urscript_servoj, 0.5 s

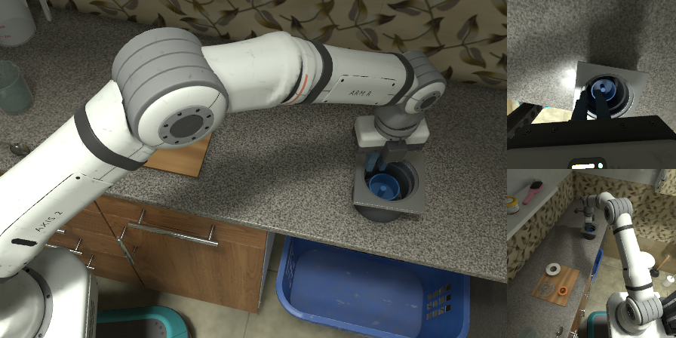R joints 72 50 69 0 61 -71, 272 -639 106, 0 0 -100, 0 -100 0, 13. Torso joints 537. Camera -155 -359 861, 50 -7 -87, -9 -100 2
servoj([1.2487, 0.8725, 1.2033, -0.0053, 1.0629, -1.2444])
rq_move(226)
set_torso([0.537])

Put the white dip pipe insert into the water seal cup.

servoj([1.0842, 0.7094, 1.5198, -0.0057, 0.9124, -1.0797])
